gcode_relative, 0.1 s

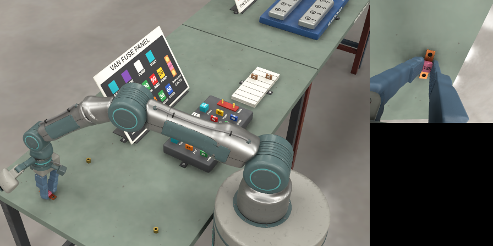R 761 17 15, 4 13 -99, 32 94 14, 17. Base. Camera 23 973 1346, 18 -72 -67, -97 -25 0

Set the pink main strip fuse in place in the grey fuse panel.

G91 G1 X-6.1 Y-4.1 Z23.4 A0.0 B0.0 C0.0 S0.4
